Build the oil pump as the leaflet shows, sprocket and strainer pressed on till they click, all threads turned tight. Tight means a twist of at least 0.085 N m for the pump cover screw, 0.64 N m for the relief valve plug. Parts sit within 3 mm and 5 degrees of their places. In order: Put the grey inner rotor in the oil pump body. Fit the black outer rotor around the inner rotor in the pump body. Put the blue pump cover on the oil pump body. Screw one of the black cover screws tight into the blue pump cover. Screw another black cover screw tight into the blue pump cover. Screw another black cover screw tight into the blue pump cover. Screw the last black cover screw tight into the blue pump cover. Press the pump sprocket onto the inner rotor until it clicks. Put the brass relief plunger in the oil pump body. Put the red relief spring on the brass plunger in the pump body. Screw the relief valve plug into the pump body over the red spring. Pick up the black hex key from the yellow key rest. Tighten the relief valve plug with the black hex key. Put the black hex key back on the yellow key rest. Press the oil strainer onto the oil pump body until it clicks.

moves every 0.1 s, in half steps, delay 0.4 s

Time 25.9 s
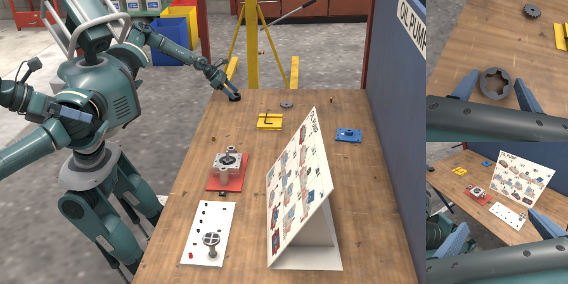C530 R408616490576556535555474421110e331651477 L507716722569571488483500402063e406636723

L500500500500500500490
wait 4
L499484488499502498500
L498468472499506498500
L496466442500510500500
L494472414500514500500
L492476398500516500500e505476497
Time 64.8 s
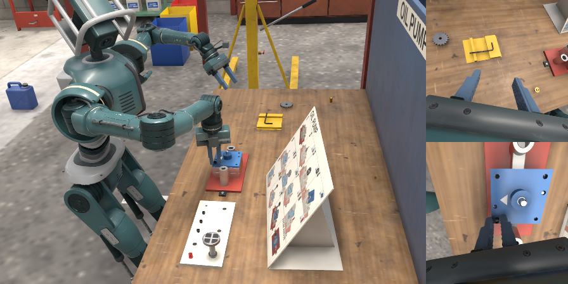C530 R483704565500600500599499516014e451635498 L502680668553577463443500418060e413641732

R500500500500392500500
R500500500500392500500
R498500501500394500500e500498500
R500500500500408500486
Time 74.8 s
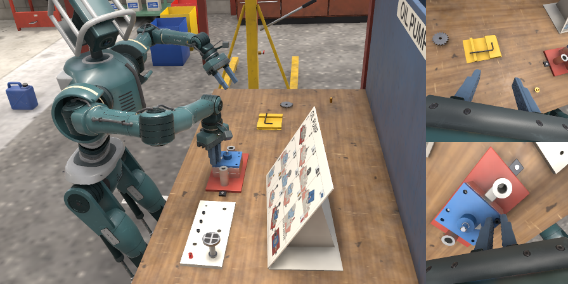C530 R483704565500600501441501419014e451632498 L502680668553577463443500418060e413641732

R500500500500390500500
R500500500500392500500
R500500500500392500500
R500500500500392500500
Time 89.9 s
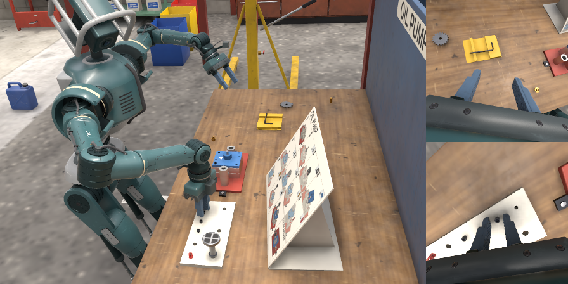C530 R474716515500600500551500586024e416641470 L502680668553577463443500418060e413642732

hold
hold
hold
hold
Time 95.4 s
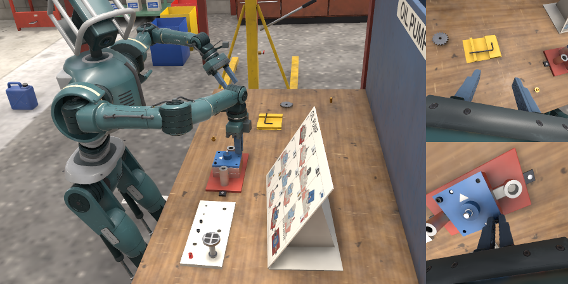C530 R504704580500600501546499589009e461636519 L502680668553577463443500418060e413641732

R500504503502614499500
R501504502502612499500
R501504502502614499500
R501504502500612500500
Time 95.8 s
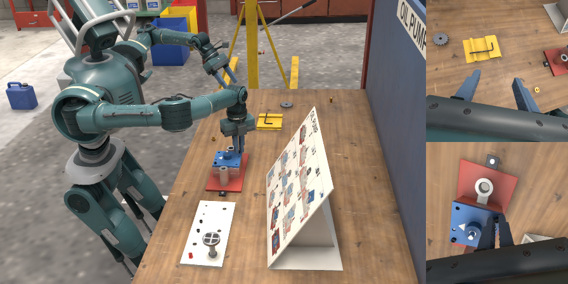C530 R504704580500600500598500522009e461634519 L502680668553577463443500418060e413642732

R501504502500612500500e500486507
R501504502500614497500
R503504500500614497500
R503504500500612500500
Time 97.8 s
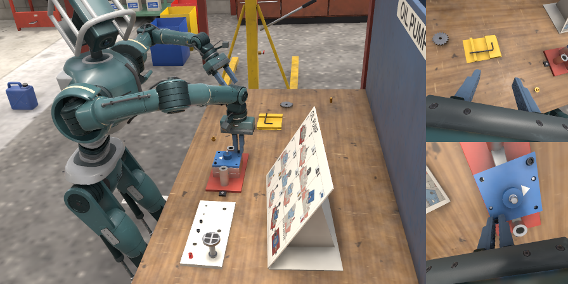C530 R504704581500600500404500527008e460623524 L502680668553577463443500418060e413642732

R500498500500386500500
R502500499500384500500
R500502500500384500500e500506497
R501500502500386500500
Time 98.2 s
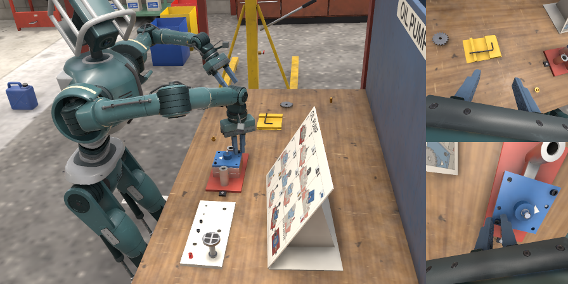C530 R504704580500600500409500459014e461626523 L502680668553577463443500418060e413642732

R498500501498384501500
R500500500498384501500
R500500500500384500500
R500500500500384500500
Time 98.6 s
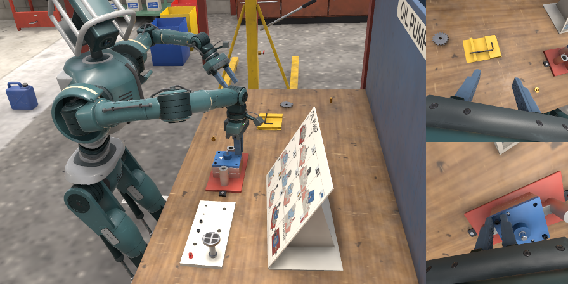C530 R504704580500600501473501404014e461629521 L502680668553577463443500418060e413642732

R500500500500386500500
R500500500498386501500
R500500500498386501500
R500500500501384502500
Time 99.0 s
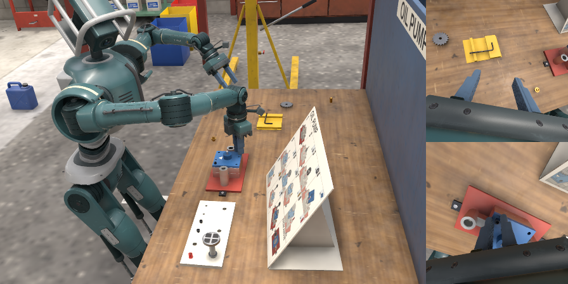C530 R504704580500600500558500418014e461631520 L502680668553577463443500418060e413641732

R500502500501384502500
R500500500500386500500
R500500500498384501500e500504500
R498500501498382501500
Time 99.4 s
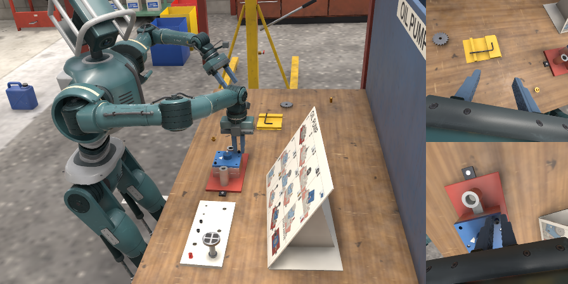C530 R504704580500600500600500492014e461634520 L502680668553577463443500418060e413641732

R498500501500384500500
R500500500500386500500
R502500499498384501500
R500500500498402501486
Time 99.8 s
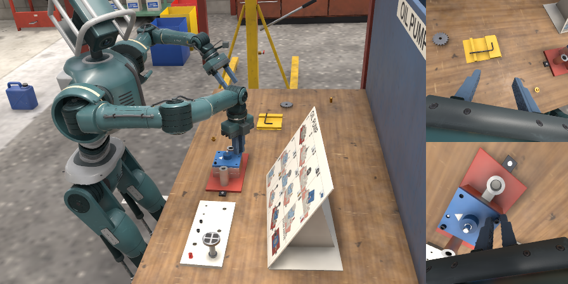C530 R504704580500600500570500572014e461636519 L502680668553577463443500418060e413641732

R500500500500484500500
R500502500500570500500e500488503
R500502500500608500500
R501498502502616499500
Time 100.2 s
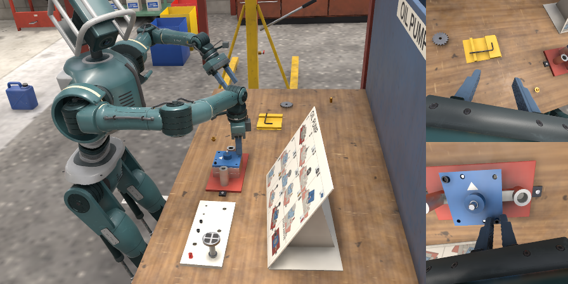C530 R504704580500600500492500600014e461638518 L502680668553577463443500418060e413641732

R500498500502618499500
R500500500502616499500
R501500502500618500500
R501500502500616500500
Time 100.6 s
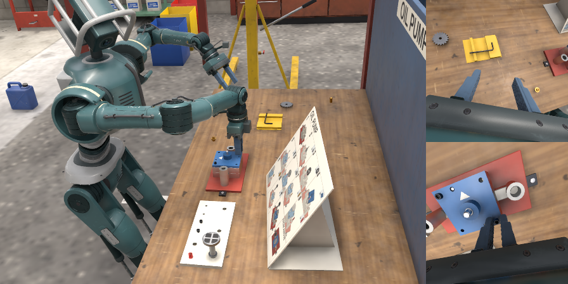C530 R504704580500600500540500592010e461636519 L502680668553577463443500418060e413642732

R501498502500616497500
R501498502500616497500e500484503
R501498502500618497500
R501498502500618497500
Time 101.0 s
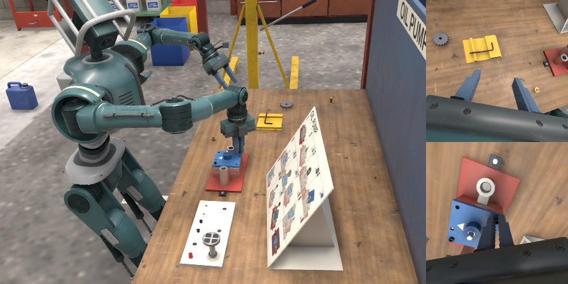C530 R504704580499600500596500527008e461635519 L502680668553577463443500418060e413642732

R501498502502616499500
R501498502502616499500
R501498502500618497500e499482506
R501498502499618498500
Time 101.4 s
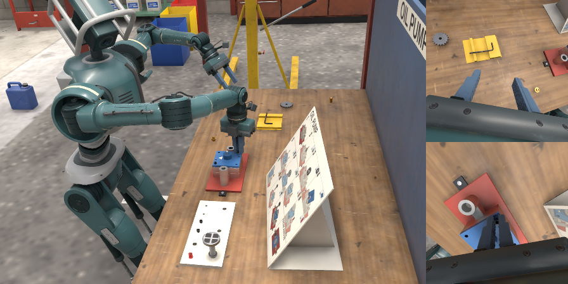C530 R504705580500600500582500442008e461633520 L502680668553577463443500418060e413641732

R503498500500618500500
R502498499502618499500
R502498499500618497500
R502498499499618498500e499482508
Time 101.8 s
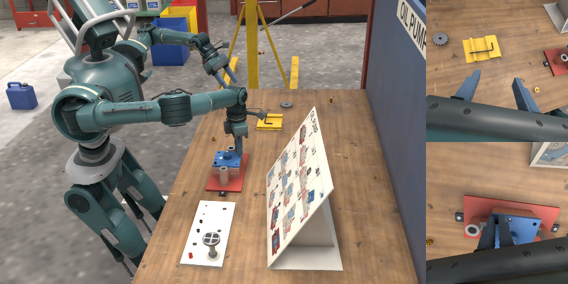C530 R504705580500600500507500400008e461631520 L502680668553577463443500418060e413641732

R502498499500618500500
R502498499500616500500
R502498499499616498500
R502498499499608498500e498480511
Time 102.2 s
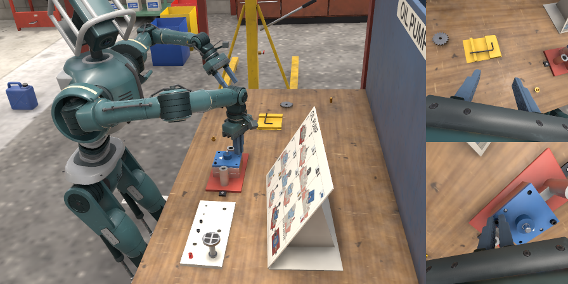C530 R504705580500600501426500432008e461628521 L502680668553577463443500418060e413641732

R502498499500568500500
R502498499500522500500
hold
hold
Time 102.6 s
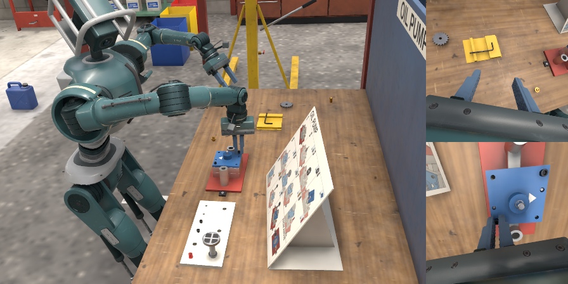C530 R504705580500600500401500514008e461625523 L502680668553577463443500418060e413641732

R502498499499454498510
R502498499500408500506
R498500501500392500500
R498502501500390500500
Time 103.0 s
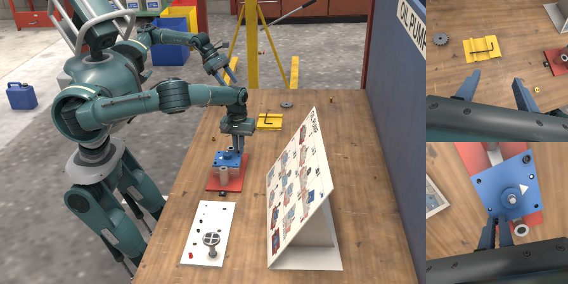C530 R504705580500600501406499533008e461623524 L502680668553577463443500418060e413641732

R500500500498392501500
R499500498498392501500
R500502500500392500500
R500500500500392500500
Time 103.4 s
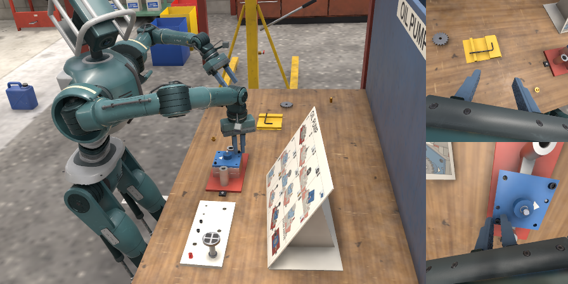C530 R504704580501600501405501470014e461625523 L502680668553577463443500418060e413641732

R498500501500392500500
R500500500498392501500
R500500500498392501500e501504502
R500500500501392502500
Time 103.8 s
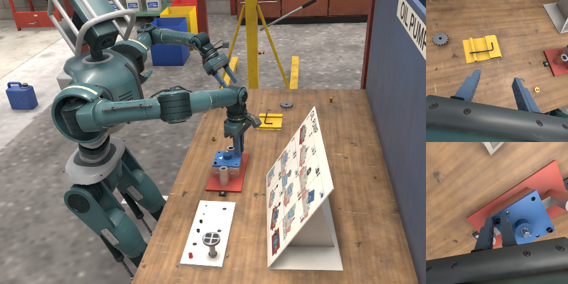C530 R504704580500600500457501410014e461629521 L502680668553577463443500418060e413641732

R500500500501392502500
R500502500500392500500
R500500500500394500500
R500500500500392500500
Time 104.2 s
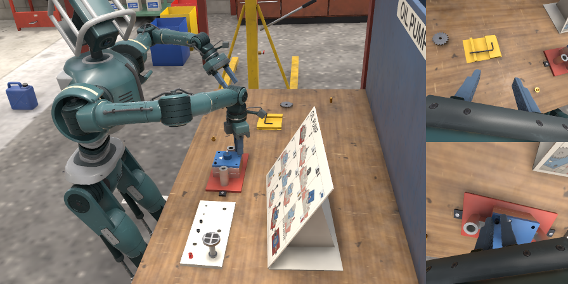C530 R504704580500600500537500407014e461631521 L502680668553577463443500418060e413642732

R500500500500392500500
R498500501498392501500
R500500500498392501500
R500500500500392500500
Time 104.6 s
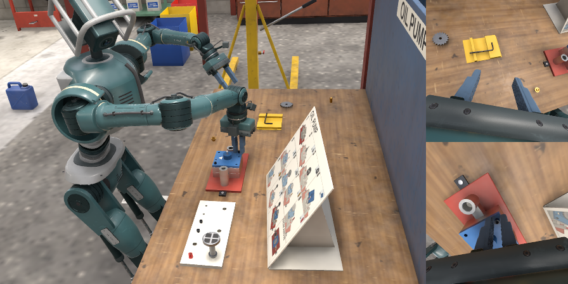C530 R504704580500600501593500464014e461633519 L502680668553577463443500418060e413642732

R500500500500392500500e501500502
R500500500500392500500
R501500502498394501500
R500500500498392501500
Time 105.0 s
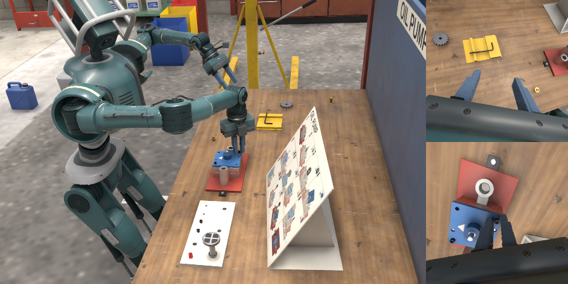C530 R504704580500600500590500544014e461636519 L502680668553577463443500418060e413642732

R500500500500392503500
R500500500501408502486
R500500500500488500500
R500500500499572498500
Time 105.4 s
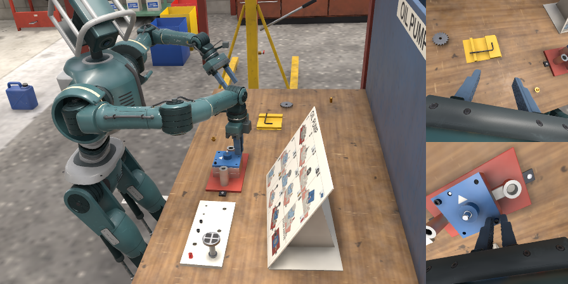C530 R504704580501600500529500596014e461636519 L502680668553577463443500418060e413642732

R500500500500608500500
R500500500502618499500e500488500
R500500500500618497500
R501500502499618498500
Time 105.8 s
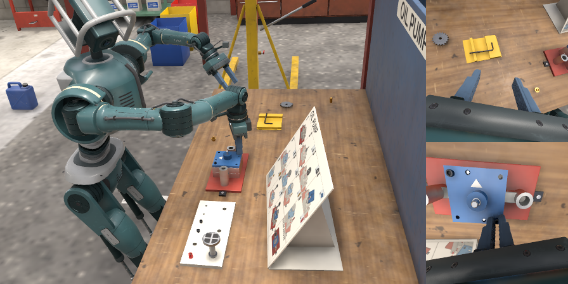C530 R504704580500600500497500600008e461638519 L502680668553577463443500418060e413642732

R501500502500616500500
R501500502502618499500
R501500502502616499500e498488501
R501500502502616499500
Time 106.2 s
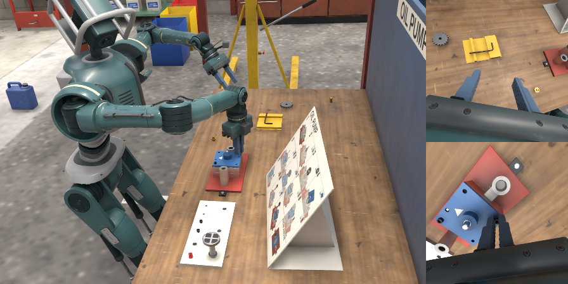C530 R504704580500600500575500566008e461636519 L502680668553577463443500418060e413640732

R501500502500618497500
R501500502500616497500
R501500502500618497500
R501500502502616499500e500482507
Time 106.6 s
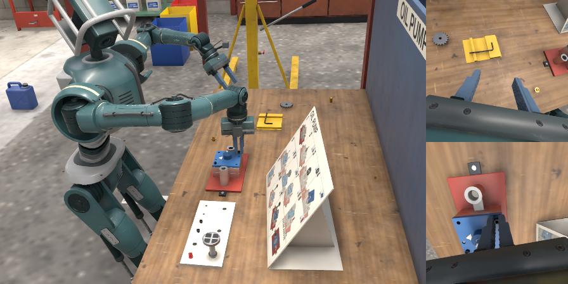C530 R504704580500600500599500483008e461634519 L502680668553577463443500418060e413641732

R501500502502616499500
R503498500500618500500
R503498500500618500500
R503498500499616498500
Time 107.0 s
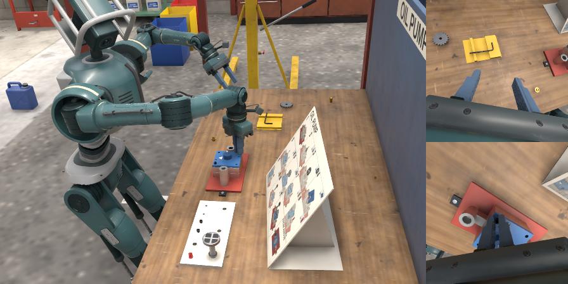C530 R504705580500600500549500413008e461633520 L502680668553577463443500418060e413641732

R503498500499618498500
R502498499500616497500
R502498499500616497500
R502498499499616498500
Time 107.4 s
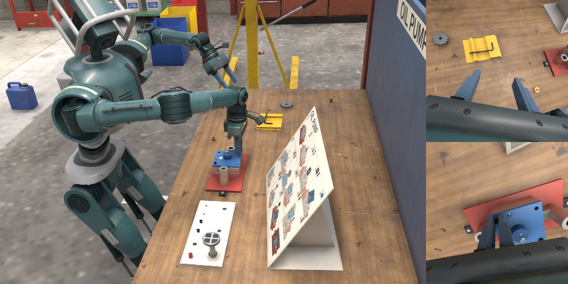C530 R503705580499600501463500407008e461629521 L502680668553577463443500418060e413642732

R502498499500616500500
R502498499500608500500e497478510
R502498499500568500500
R502498499499524498500
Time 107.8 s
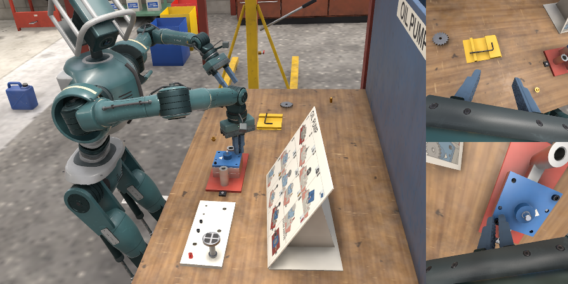C530 R504705580500600501404500471008e461627522 L502680668553577463443500418060e413642732

hold
hold
R502498499500454500510
R502498499500408500506
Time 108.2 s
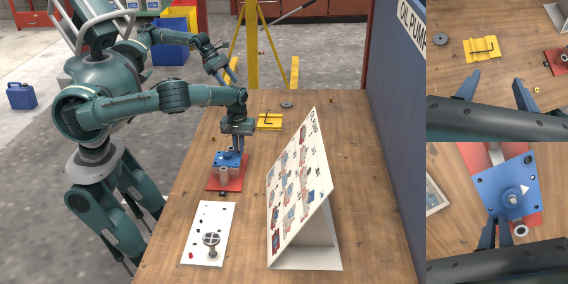C530 R504705581500600501405500532008e461623524 L502680668553577463443500418060e413641732

R500500500500394500500
R498502501498392501500
R498500501498390501500
R499500498500392500500
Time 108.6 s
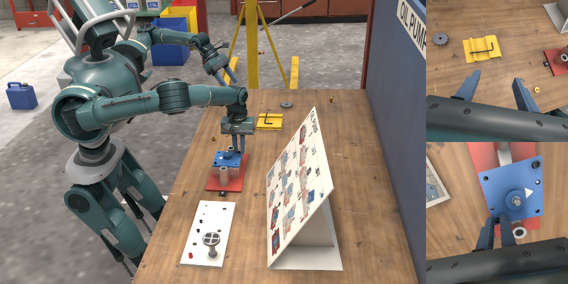C530 R504704580500600501400500510017e461624524 L502680668553577463443500418060e413641732

R500502500500392500500
R500500500500392500500
R498500501500392500500
R500500500498392501500
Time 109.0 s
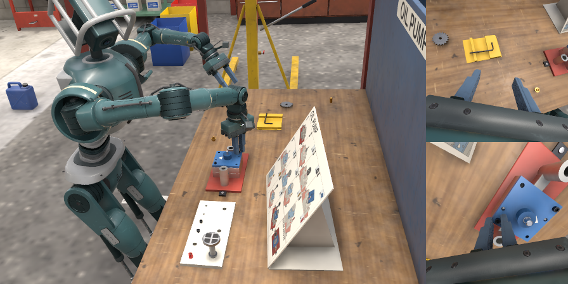C530 R504704580500600500425500434014e461627522 L502680668553577463443500418060e413641732

R500500500498392501500
R500500500501392502500
R500500500501394502500
R500500500500392500500
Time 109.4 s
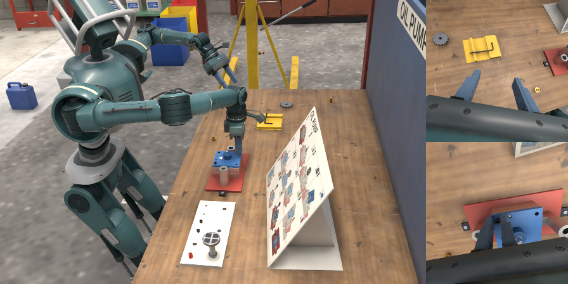C530 R504704580501600501497501400014e461630520 L502680668553577463443500418060e413641732

R500502500500392500500e501502502
R500502500500394500500
R501500502500392500500
R498500501498390501500
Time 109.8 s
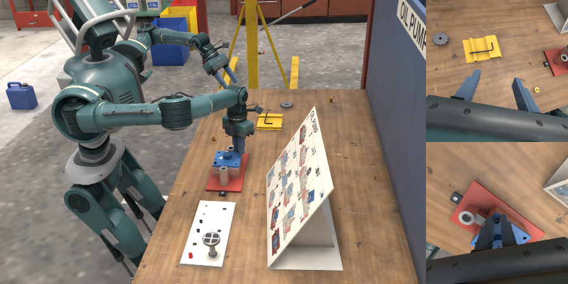C530 R504704580500600501572501430014e461633520 L502680668553577463443500418060e413641732

R500500500498392501500
R500500500500392500500
R500500500500394500500
R498500501500392500500
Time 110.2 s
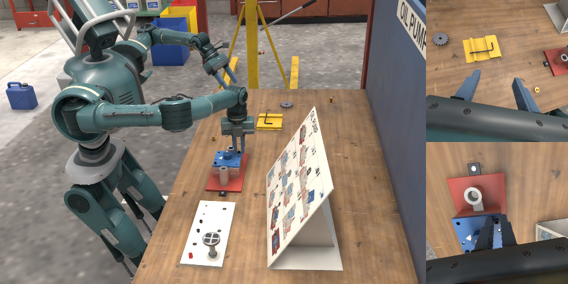C530 R504705580500600501600500505014e461634519 L502680668553577463443500418060e413642732

R500500500498392501500
R500500500498394501500
R500500500500392503500
R500500500501408502486
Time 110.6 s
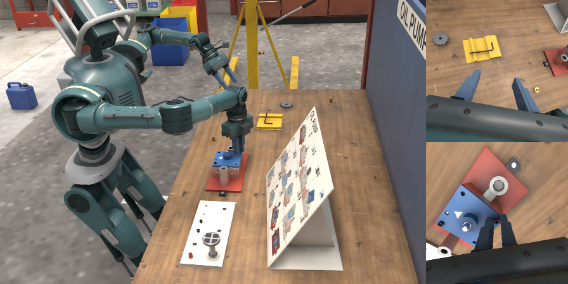C530 R504704580501600501564499577014e461636519 L502680668553577463443500418060e413642732

R500500500500488500500e499496498
R500500500500572500500
R498500501500610500500
R498500501500616500500
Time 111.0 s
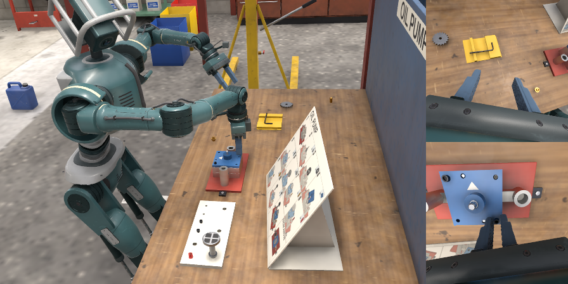C530 R504704580500600500489500599014e461638519 L502680668553577463443500418060e413642732

R498500501502618499500e501486504
R500500503500616497500
R501500502500616500500
R501500502502618499500
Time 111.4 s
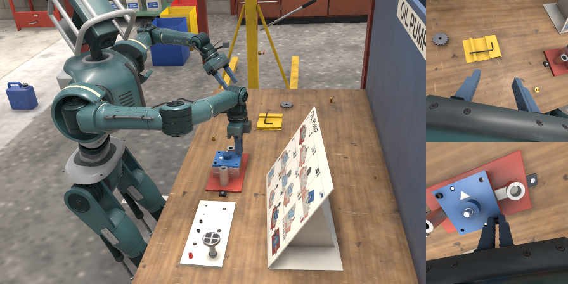C530 R504704580500600500540500592008e461637519 L502680668553577463443500418060e413641732

R501500502502616499500
R501500502502618499500
R501500502499616498500
R501500502499618498500
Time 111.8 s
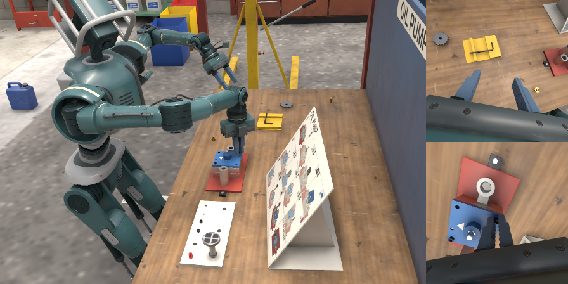C530 R504704580500600500596500527008e461635519 L502680668553577463443500418060e413642732

R501498502500618497500
R501498502500616497500e498484501
R501498502502614499500
R501498502502618499500
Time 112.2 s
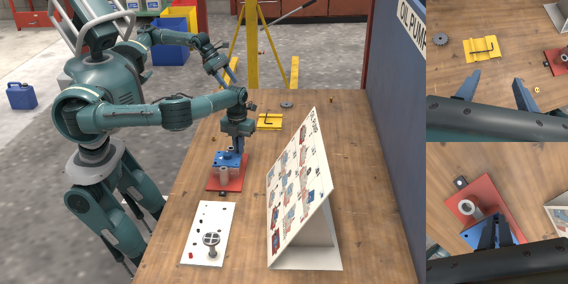C530 R504705580500600500582500442008e461634520 L502680668553577463443500418060e413642732

R503498500500616497500
R503498500500618497500e499484506
R503498500502616499500
R502498499500616500500
